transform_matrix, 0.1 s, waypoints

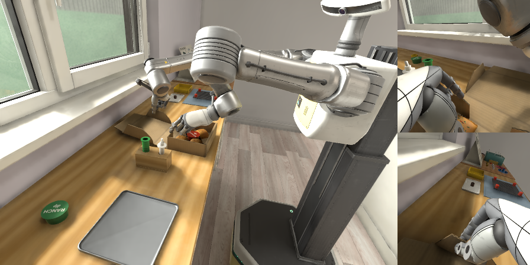R 774 -43 62, 33 -6 -94, -8 -100 4, 0, tips 18 45 133, 18 59 135, 7 48 69, -11 45 61. L 600 98 63, 52 -30 -80, -66 -74 -15, 46, tips 12 -8 134, 17 -94 136, 6 -47 80, -11 -44 72. Base. Camera 400 825 468, 15 -86 -48, -98 -21 7
right matrix: 0.939 -0.079 0.335 0.774 -0.062 -0.996 -0.062 -0.043 0.339 0.038 -0.940 0.062; gripper: 0.000; thumb: 0.018 0.045 0.133; index: 0.018 0.059 0.135; middle: 0.007 0.048 0.069; ring: -0.011 0.045 0.061
left matrix: 0.549 -0.656 0.518 0.600 -0.602 -0.740 -0.299 0.098 0.580 -0.147 -0.801 0.063; gripper: 0.046; thumb: 0.012 -0.008 0.134; index: 0.017 -0.094 0.136; middle: 0.006 -0.047 0.080; ring: -0.011 -0.044 0.072
base: 0.000 0.000 0.000

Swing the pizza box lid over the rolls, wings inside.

right matrix: 0.939 -0.068 0.336 0.762 -0.052 -0.997 -0.057 -0.040 0.339 0.036 -0.940 0.082; gripper: 0.001; thumb: 0.020 0.067 0.123; index: 0.022 0.037 0.124; middle: 0.007 0.048 0.067
left matrix: 0.550 -0.665 0.506 0.599 -0.604 -0.735 -0.309 0.099 0.577 -0.135 -0.806 0.060; gripper: 0.045; thumb: 0.011 -0.009 0.134; index: 0.016 -0.092 0.135; ring: -0.011 -0.044 0.070
